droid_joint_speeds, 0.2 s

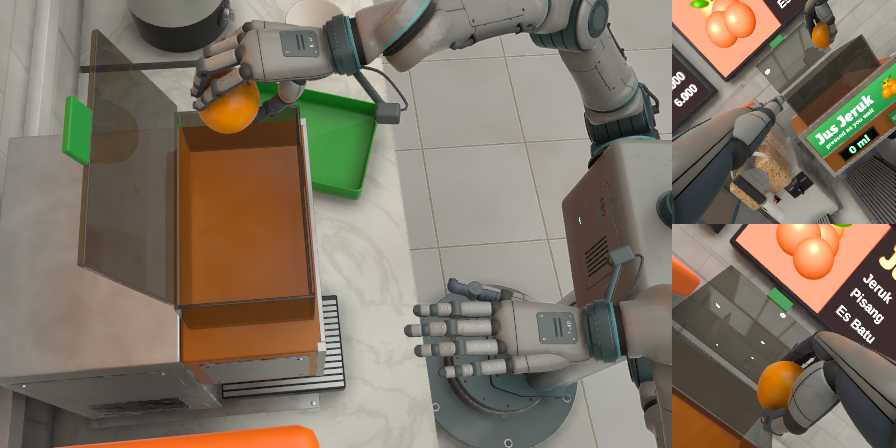R joints 146 9 58 49 -58 -52 47, 698 -23 608, 61 10 -78, 77 13 62, 62, tips 15 9 122, 21 85 123, 4 87 123, -13 83 120, -28 83 106. L joints 150 72 94 123 -57 -109 85, 412 220 504, 47 0 -88, -88 0 -47, 27, tips 56 -103 74, 27 -140 92, 4 -150 97, -17 -141 92, -40 -120 81. Torso joints 835. Camera 601 395 1252, -4 -39 -92, -100 0 4

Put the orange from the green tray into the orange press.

[0.05, -0.29, -0.22, 0.02, -0.20, 0.25, 0.41, 0.50, 0.000, 0.000, 0.000, 0.000, 0.000, 0.000, 0.000, 0.000, 0.000, 0.000, 0.000, 0.000, 0.000, 0.000, 0.000, 0.00, -0.01, 0.00, 0.00, 0.00, 0.00, 0.01, 0.72, 0.000, 0.000, 0.000, 0.000, 0.000, 0.000, 0.000, 0.000, 0.000, 0.000, 0.000, 0.000, 0.000, 0.000, 0.000, 0.000]
